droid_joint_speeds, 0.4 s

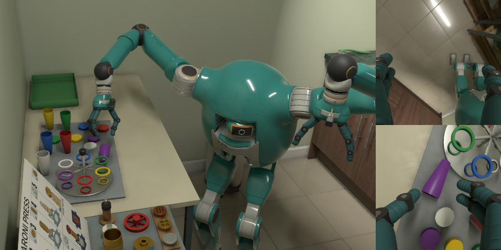R joints 108 144 -91 128 117 -52 27, 356 -455 867, 38 23 -89, 85 -47 24, 53, tips 0 -36 146, 12 35 147, -12 35 147. L joints 155 92 -89 96 -62 115 -50, 446 341 1092, 0 0 -100, 0 -100 0, 126, tips 0 75 145, 12 -74 147, -12 -74 147. Torso joints 338. Base. Camera 1511 384 1692, -80 -34 -49, -42 91 5

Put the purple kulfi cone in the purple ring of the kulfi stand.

[-0.07, 0.04, -0.11, 0.02, 0.13, 0.27, 0.47, 0.57, 0.000, 0.000, 0.000, 0.000, 0.000, 0.000, 0.000, 0.000, 0.000, 0.00, 0.00, 0.00, 0.00, 0.00, 0.00, 0.00, 0.00, 0.000, 0.000, 0.000, 0.000, 0.000, 0.000, 0.000, 0.000, 0.000, 0.000, 0.000, 0.000, 0.000]
